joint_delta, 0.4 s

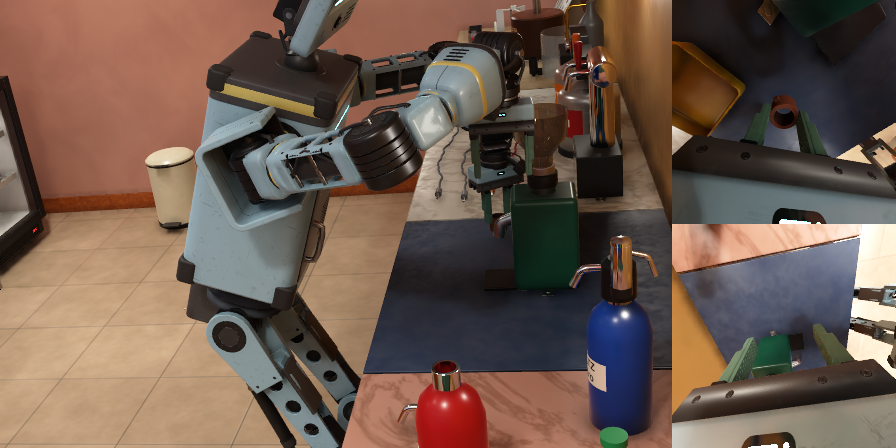R joints 128 42 -86 101 107 -103 148, 466 -208 329, -2 1 -100, -100 -5 2, 78. L joints 110 36 -104 110 86 -77 13, 438 145 92, -1 0 -100, -87 -49 1, 37. Torso joints 459. Base. Camera 514 -1745 889, -21 90 -38, 98 17 -13

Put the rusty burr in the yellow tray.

R497500499500499502499500 L491533501351524514318464 T501 B500500500
